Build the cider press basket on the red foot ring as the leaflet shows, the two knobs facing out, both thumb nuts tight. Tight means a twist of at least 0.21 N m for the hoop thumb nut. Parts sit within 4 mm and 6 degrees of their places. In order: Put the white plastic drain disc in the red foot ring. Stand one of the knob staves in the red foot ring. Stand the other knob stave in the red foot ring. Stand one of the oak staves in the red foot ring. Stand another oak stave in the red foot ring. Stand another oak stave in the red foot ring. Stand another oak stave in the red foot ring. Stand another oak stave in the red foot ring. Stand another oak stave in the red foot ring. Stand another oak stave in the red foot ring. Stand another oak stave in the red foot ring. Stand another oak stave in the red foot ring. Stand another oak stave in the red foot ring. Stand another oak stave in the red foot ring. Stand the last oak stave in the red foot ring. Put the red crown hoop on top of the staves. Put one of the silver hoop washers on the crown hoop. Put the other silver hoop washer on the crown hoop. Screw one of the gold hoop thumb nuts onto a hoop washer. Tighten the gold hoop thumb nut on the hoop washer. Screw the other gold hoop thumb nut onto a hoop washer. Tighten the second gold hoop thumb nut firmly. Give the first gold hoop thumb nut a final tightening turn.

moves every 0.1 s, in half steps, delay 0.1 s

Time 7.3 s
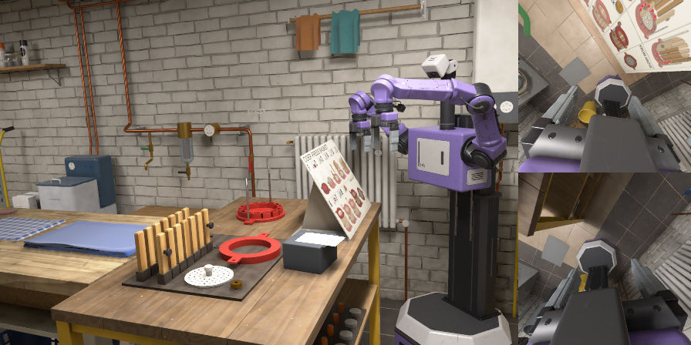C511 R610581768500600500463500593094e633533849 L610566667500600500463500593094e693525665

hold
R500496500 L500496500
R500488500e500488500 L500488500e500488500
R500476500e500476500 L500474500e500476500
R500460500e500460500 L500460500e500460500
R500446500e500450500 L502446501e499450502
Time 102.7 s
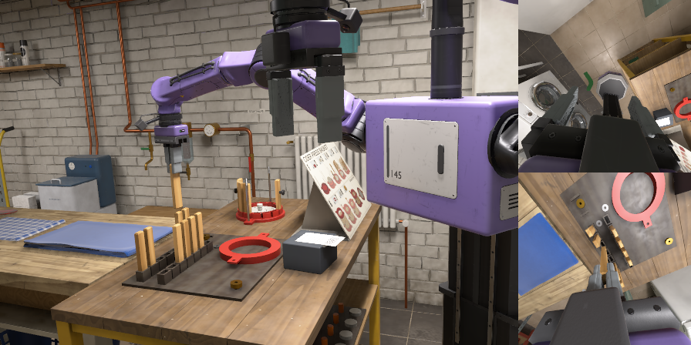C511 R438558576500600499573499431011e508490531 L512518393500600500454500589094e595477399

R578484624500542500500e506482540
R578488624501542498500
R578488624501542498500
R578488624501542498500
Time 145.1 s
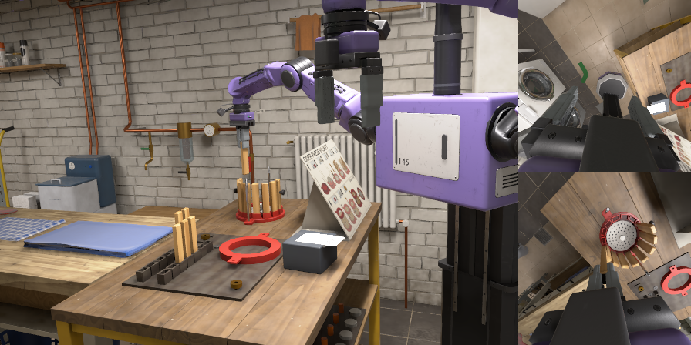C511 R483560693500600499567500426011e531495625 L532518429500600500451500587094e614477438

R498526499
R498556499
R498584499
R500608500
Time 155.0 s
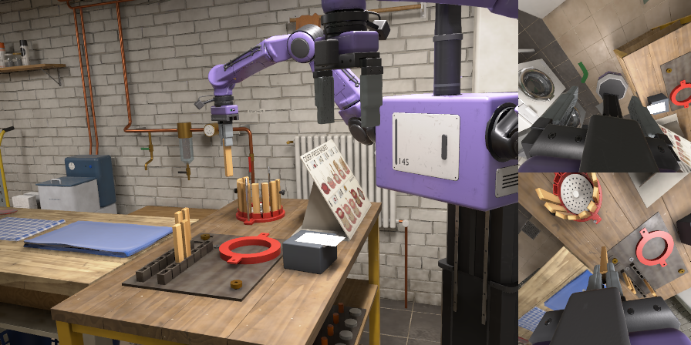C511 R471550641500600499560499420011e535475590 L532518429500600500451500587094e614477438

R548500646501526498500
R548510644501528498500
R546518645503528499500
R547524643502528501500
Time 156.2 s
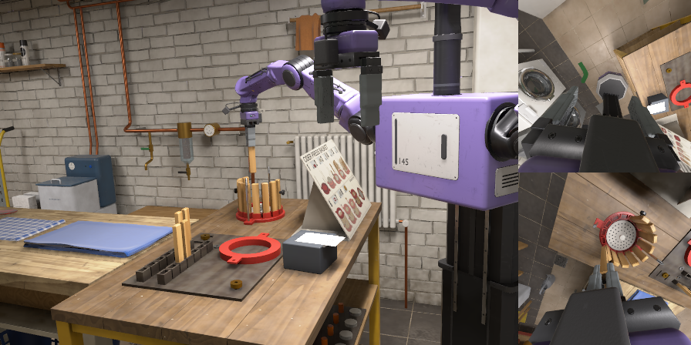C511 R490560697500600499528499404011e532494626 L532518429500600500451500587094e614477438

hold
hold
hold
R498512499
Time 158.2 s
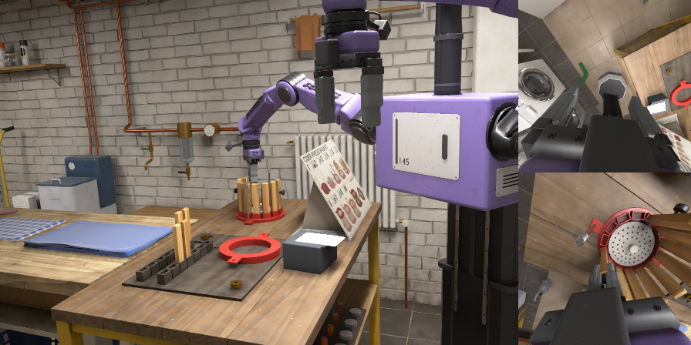C511 R490595697499600500528500404011e527506630 L532518428500600500451500587094e614477438

hold
R499502502500500500500
hold
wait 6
R500500500500500500521
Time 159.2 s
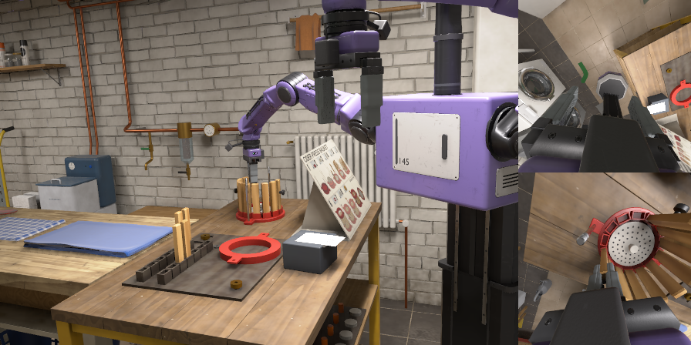C511 R489595697499600499528499404011e528507630 L532518428500600500451500587094e614477438

hold
R500500500
hold
R500496500
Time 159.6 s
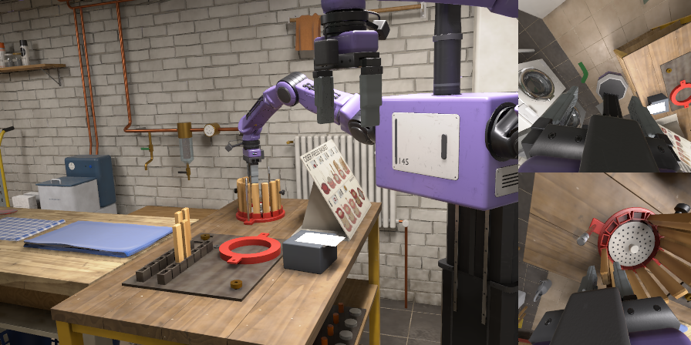C511 R489595697499600499528499404032e528506630 L532518429500600500451500587094e614477438

R500482500
R501462498
R499428496
R494402486500498500500
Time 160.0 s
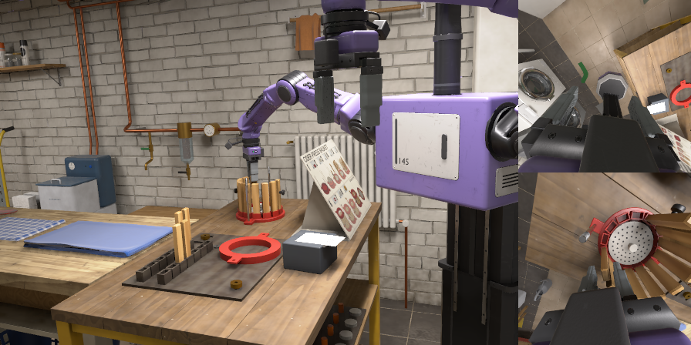C511 R489592697499600499528499404032e528505630 L532518429500600500451500587094e614477438

R478406451500490500500
R462428414500480500500
R449456385501472498500
R441472370501468498500
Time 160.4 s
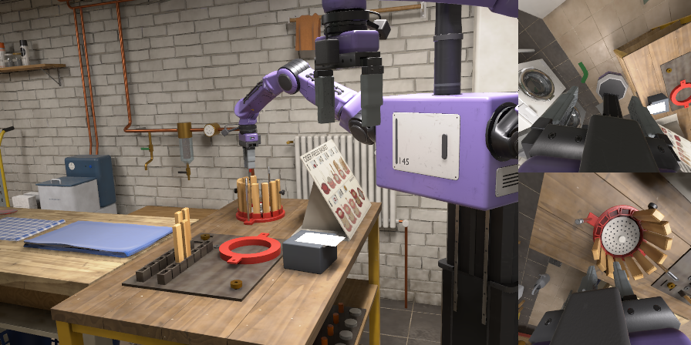C511 R486579689499600499534500406032e528497624 L532518429500600500451500587094e614477438

R438480365499468497500
R436484364498468499500
R437490362498468499500
R437496362500466500500
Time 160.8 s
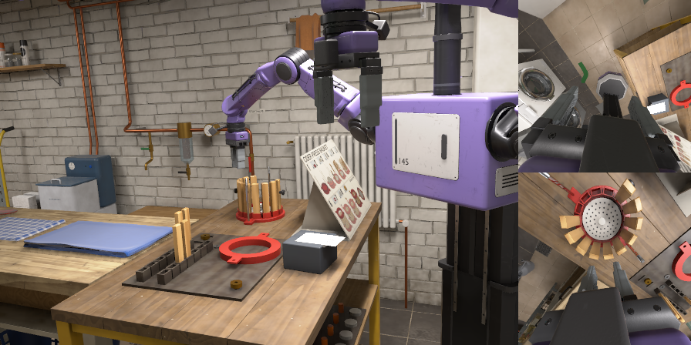C511 R476575669500600500549500413032e526489610 L532518429500600500451500587094e614477438

R437502362500466500500
R437506362498466499500
R437508362498468499500
R437510362498468499500
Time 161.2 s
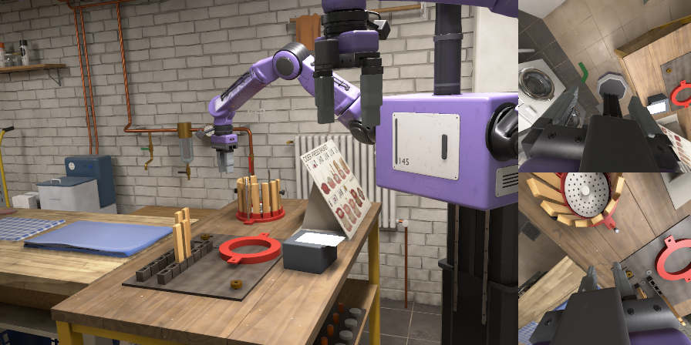C511 R466575647500600500564500423032e524486599 L532518428500600500451500587094e614477438

R439512363500468500500
R439512363500468500500
R439514363500468500500
R436516364498468499500
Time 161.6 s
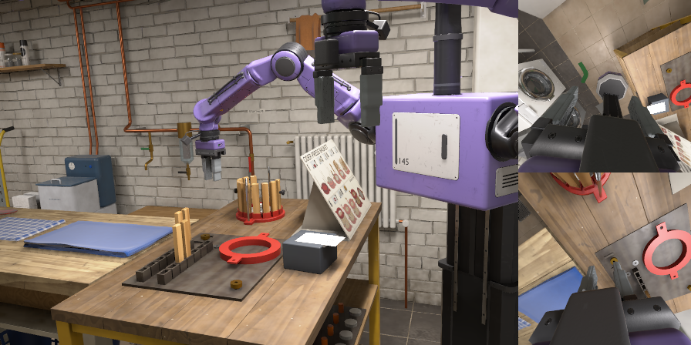C511 R456577626500600500576500436032e522486589 L532518429500600500451500587094e614477438

R436518364498468499500
R438518367497468501500
R440518367499468502500
R443520377499470502500
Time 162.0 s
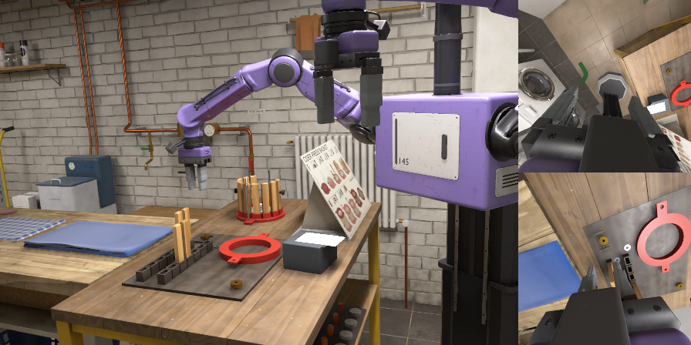C511 R446580605501600500587499450032e519491581 L532518429500600500451500587094e614477438

R457526404499476502500
R471530438
R487524469
hold
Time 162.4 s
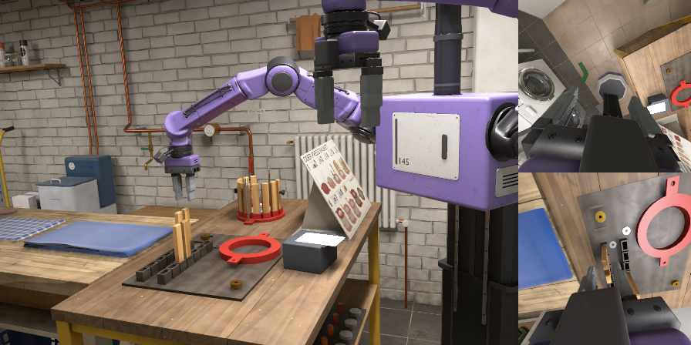C511 R439584590500600500592500461032e516497575 L532518428500600500451500587094e614477438

R499504497500498500500
hold
hold
hold
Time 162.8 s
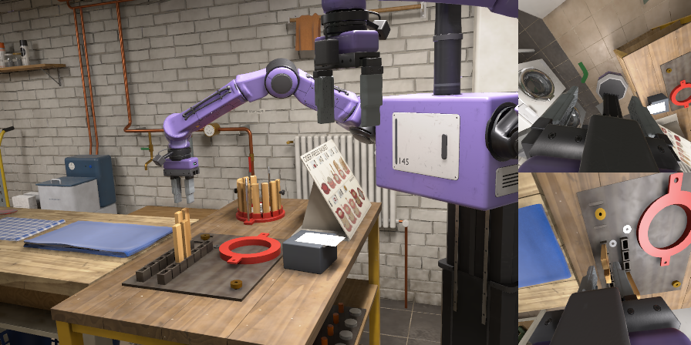C511 R439585589500600500592500462032e515498575 L532518429500600500451500587094e614477438

R500510500
R500522500
R500542500
R500556500497500501500
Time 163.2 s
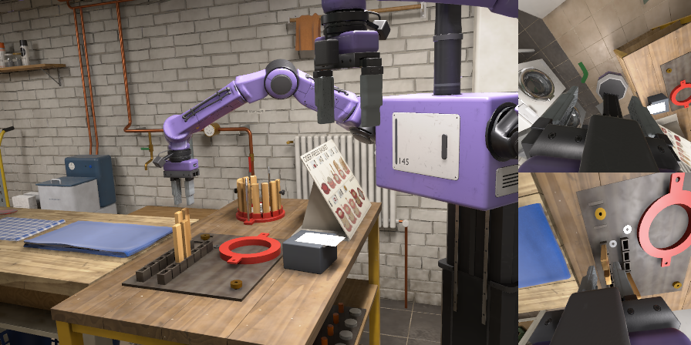C511 R439587589500600500592500462032e515498575 L532518429500600500451500587094e614477438

R500556500e487528494
R500548500
hold
R500514500
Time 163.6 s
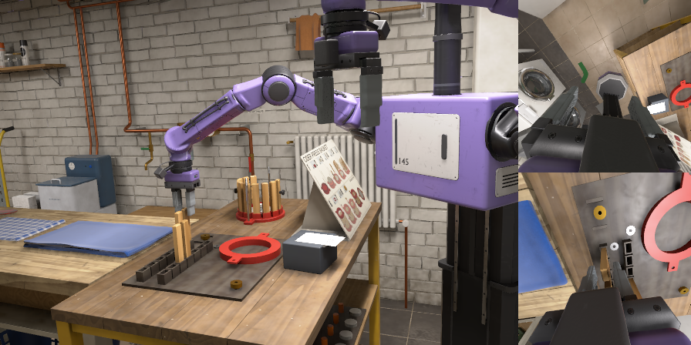C511 R439595589500600499592500462032e513502574 L532518429500600500451500587094e614477438

hold
hold
hold
R500500500500500500468
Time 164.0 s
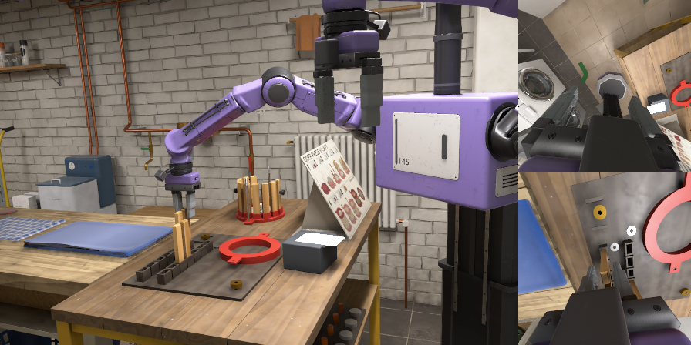C511 R439596589500600499592500462032e512504574 L532518429500600500451500587094e614477438

hold
hold
hold
R502492501
R502476501
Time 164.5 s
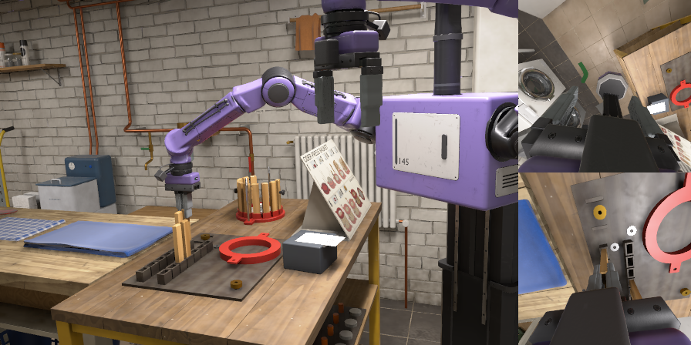C511 R439596589500600499592500462011e512504574 L532518429500600500451500587094e614477438

R501446503
R503412503500502500500
R512392521500508500500
R530390552501520498500
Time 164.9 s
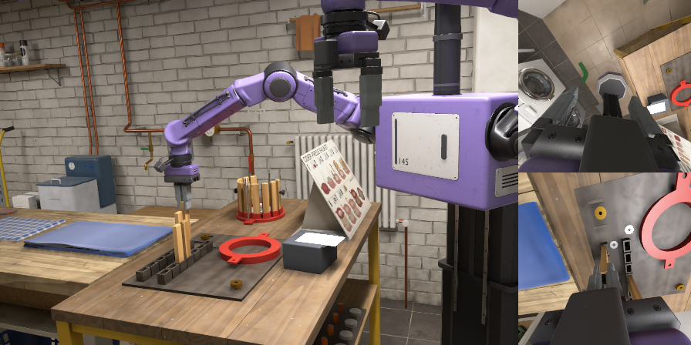C511 R439588589499600499592500462011e514500574 L532518429500600500451500587094e614477438

R545402582501532498500
R554412601501538498500
R559420609501542498500
R561422612501544498500
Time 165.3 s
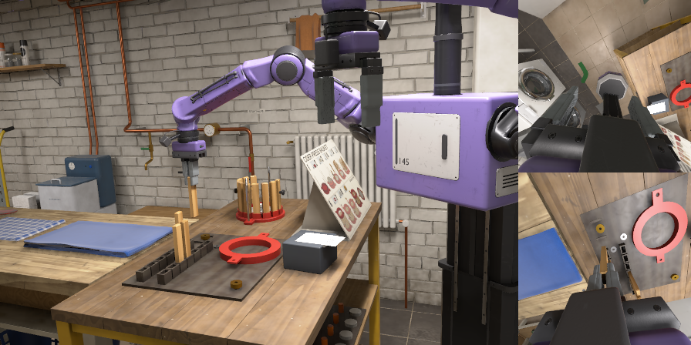C511 R445572601499600499585500448011e520490578 L532518429500600500451500587094e614477438

R563426612501544498500
R564428615501544498500
R565436618501544498500
R568446623501546498500
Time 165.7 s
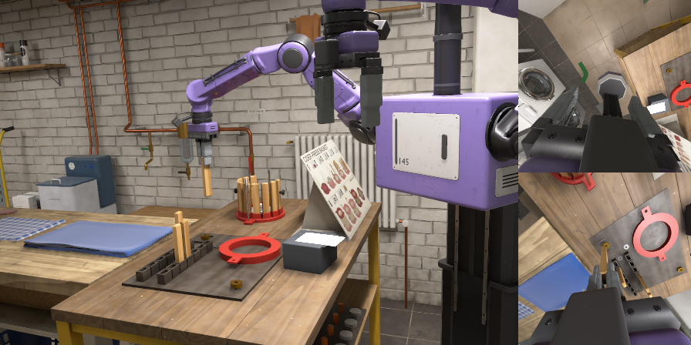C511 R455560619500600499570500429011e527482583 L532518428500600500451500587094e614477438

R569460627501546498500
R572472630501546498500
R572480630500544500500
R572486630500544500500
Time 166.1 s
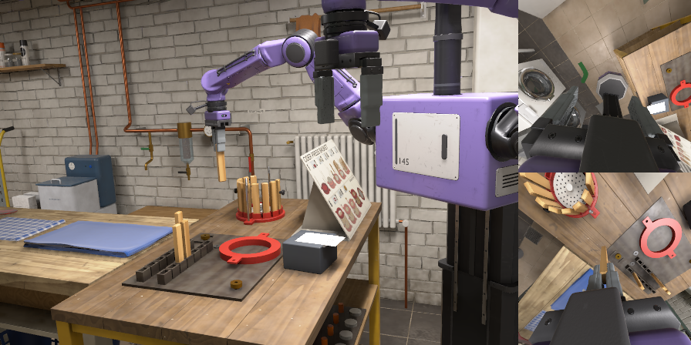C511 R466554638500600499551499414011e531478590 L532518429500600500451500587094e614477438

R572492630500544500500
R572500630501544498500
R572508630503544499500
R570516629503544499500e494524559
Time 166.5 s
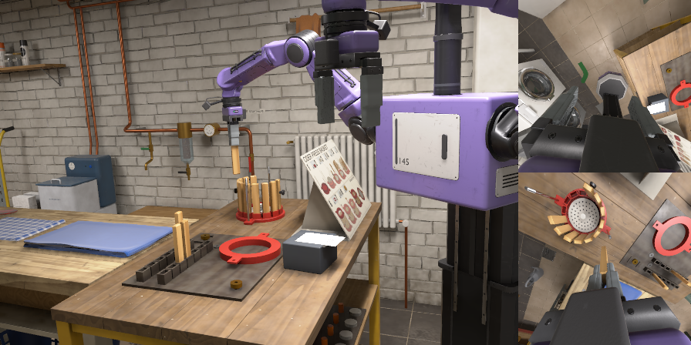C511 R477553659500600498529498404011e534477600 L532518429500600500451500587094e614477438

R570522628503544499500e485534554
R570524628501544498500e485540560
R570524628501542498500e493542569
R569524625502542501500e493548573
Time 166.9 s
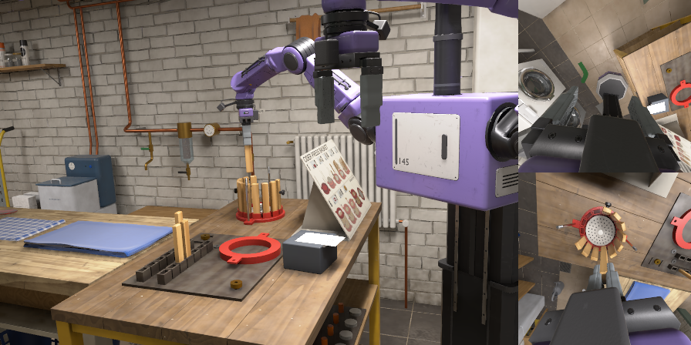C511 R488556679500600499505499400011e532482609 L532518429500600500451500587094e614477438

R561524610502536501500e494550565
R547522584502528501500e495542549
R529516553502518501500
R515510526
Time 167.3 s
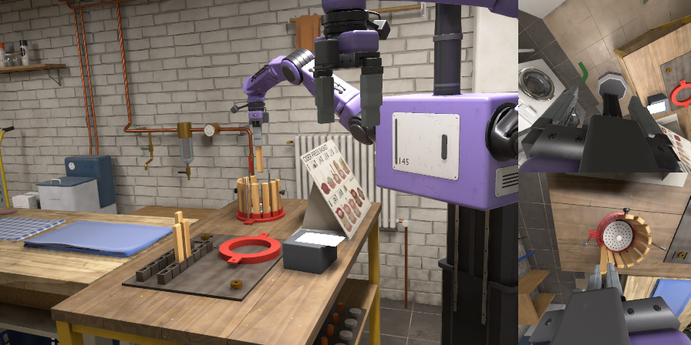C511 R497560695500600499486499401011e532489620 L532518429500600500451500587094e614477438

hold
hold
hold
hold
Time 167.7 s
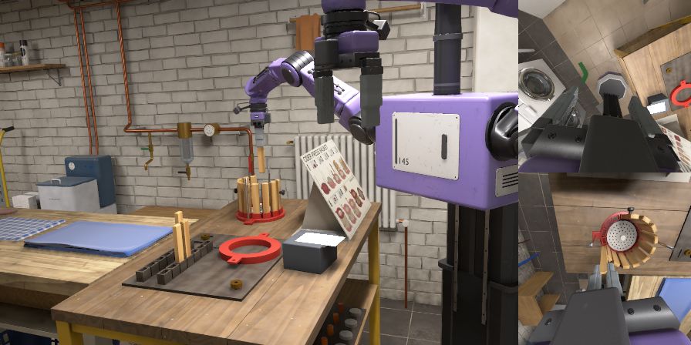C511 R498561697500600499483499401011e531491622 L532518428500600500451500587094e614477438

hold
R500510500
R498524499
R498554499
R498580499501502503500
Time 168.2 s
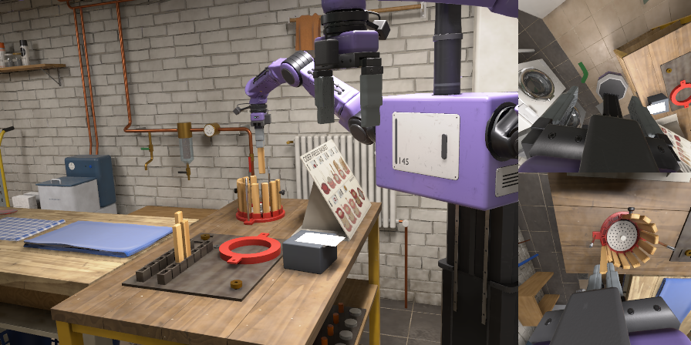C511 R498562697500600499483499401011e531491622 L532518429500600500451500587094e614477438

R500606500
R500616500
R500610500501500503500
R501596498
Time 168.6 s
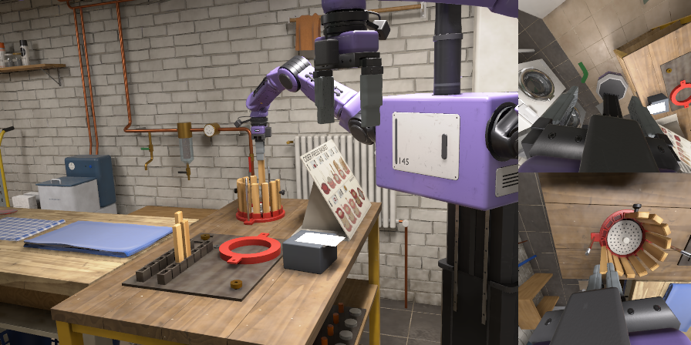C511 R498576697499600500483499402011e529496624 L532518429500600500451500587094e614477438

R501576498
R501560498
R501546498
R500536500
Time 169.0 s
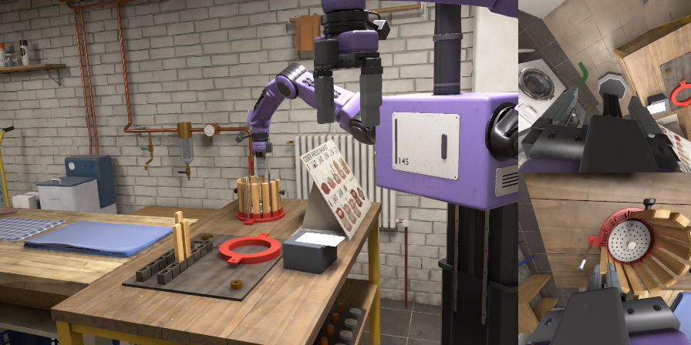C511 R498590697498600500483500402011e527501626 L532518429500600500451500587094e614477438

R500524500
hold
hold
hold
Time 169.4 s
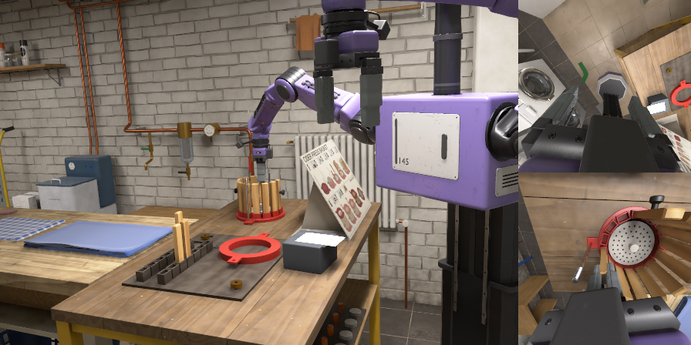C511 R498595697498600500483500402011e527503627 L532518429500600500451500587094e614477438

hold
R503500499500500500521
hold
hold
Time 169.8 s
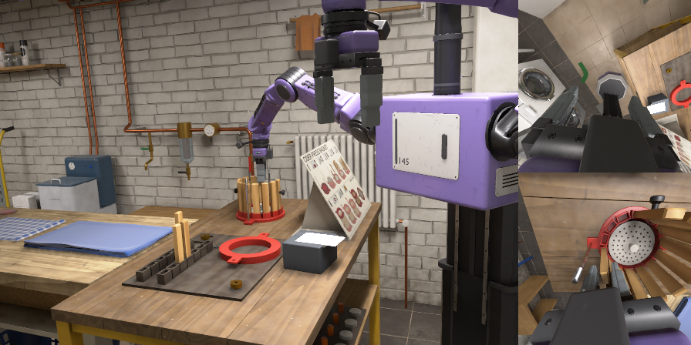C511 R498595697498600500483500402032e527503627 L532518429500600500451500587094e614477438

R500498500
R500490500
R500476500
R500448500
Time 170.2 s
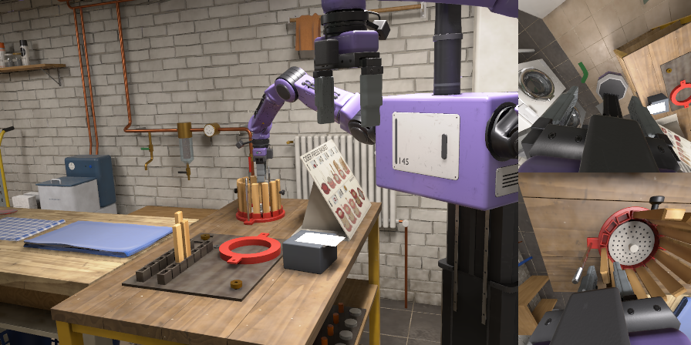C511 R498594697498600500483500402032e527503627 L532518429500600500451500587094e614477438

R499414497
R489402475500492500500
R473414439500482500500
R460440403501472498500
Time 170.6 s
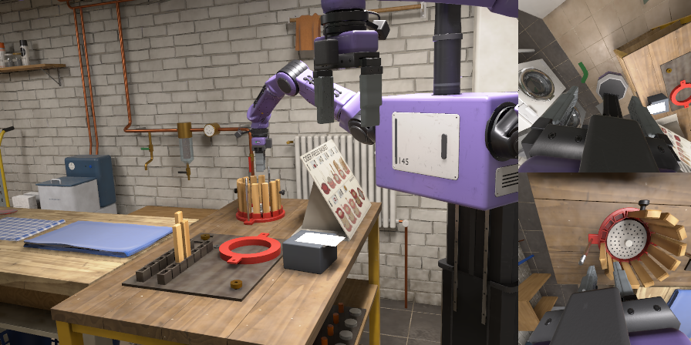C511 R497582696498600500484500401032e528498624 L532518429500600500451500587094e614477438

R448462380501466498500e486450407
R442476368501464498500e485458403
R440484365499462497500e488464406
R441490363498462499500
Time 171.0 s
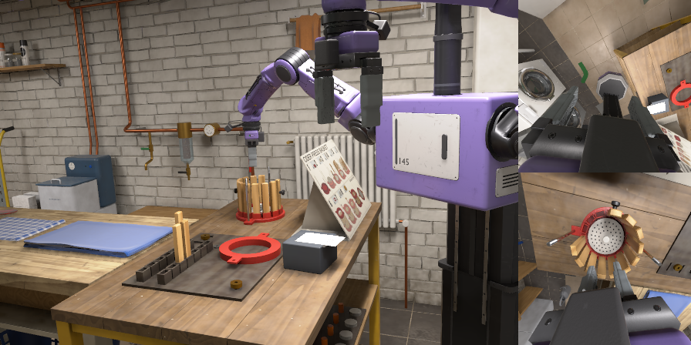C511 R489576678498600501502501400032e526489611 L532518429500600500451500587094e614477438

R443494364498462499500
R445498363498462499500
R445500363499462497500
R444504360499462497500
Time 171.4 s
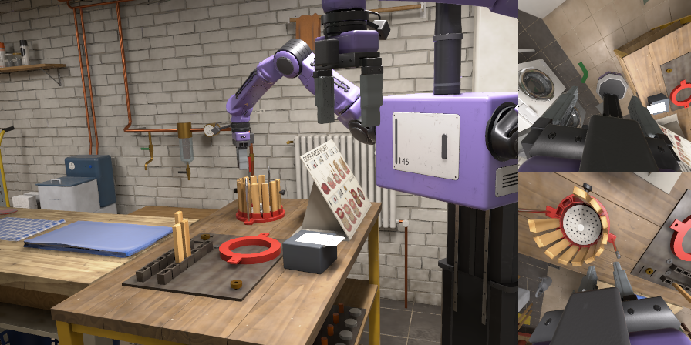C511 R480575657498600500522500402032e526484597 L532518429500600500451500587094e614477438

R443506362501462498500
R446508361500462500500
R448510361500462500500
R450510362498462499500
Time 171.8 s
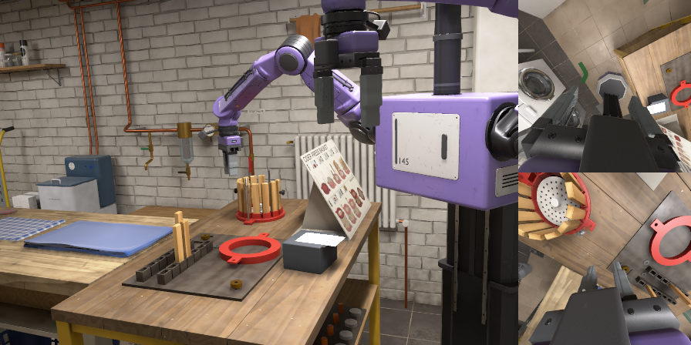C511 R471575635499600500542501409032e526482585 L532518429500600500451500587094e614477438

R450510362498462499500e501508437
R450510362498462499500
R448510361498462499500
R450512360500462500500
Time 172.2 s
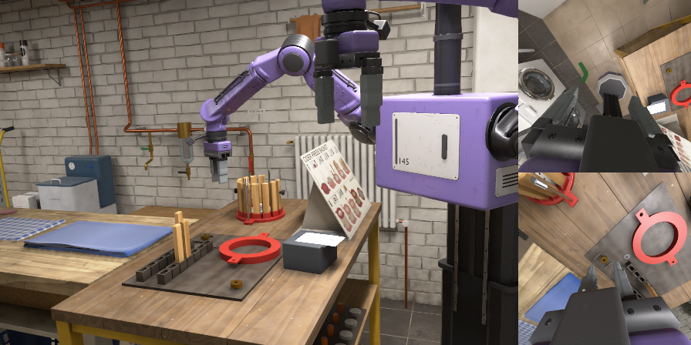C511 R463577614500600500560500420032e526483575 L532518429500600500451500587094e614477438

R450512360500462500500
R452512361500462500500
R452510361497462501500
R454510361497462501500
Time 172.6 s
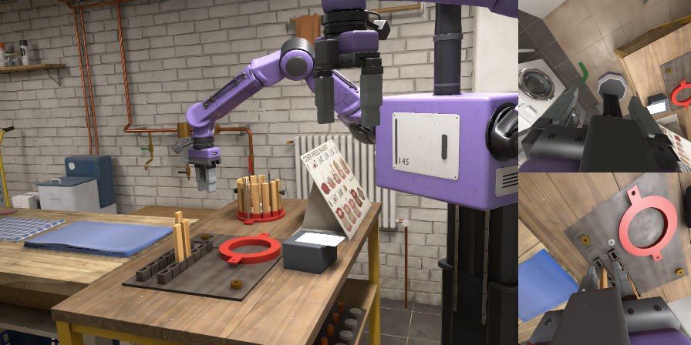C511 R455579592500600500575500434032e526486567 L532518429500600500451500587094e614477438

R454510361497462501500
R454512361500464500500
R455512364500464500500
R462516383500470500500
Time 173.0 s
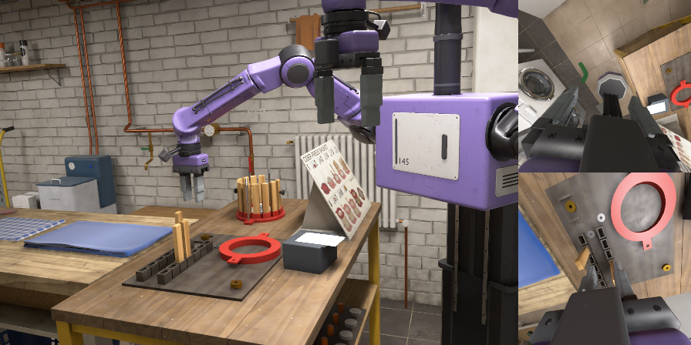C511 R448581570500600500587500450032e524491560 L532518429500600500451500587094e614477438

R472524416497476501500
R484526451
hold
hold
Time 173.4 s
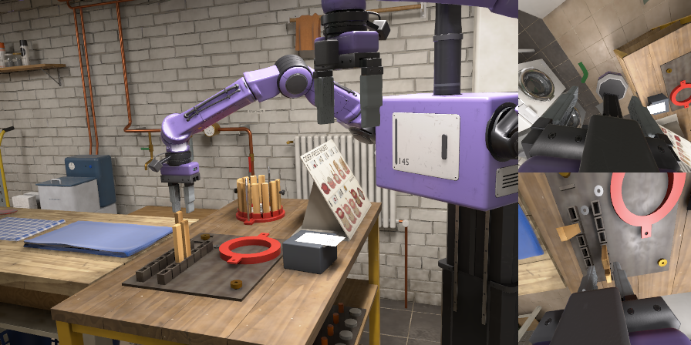C511 R443584557500600500592500461032e521497557 L532518428500600500451500587094e614477438

R501502498500500500500
Re501504492
hold
R500500500
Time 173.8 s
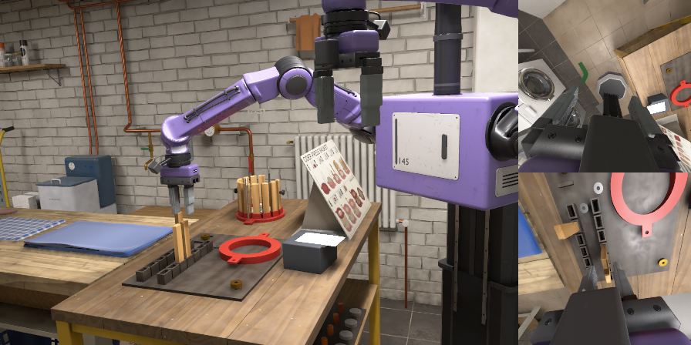C511 R443585557500600499592500462032e521498556 L532518429500600500451500587094e614477438

hold
hold
R499510502
R500522500
R500542500
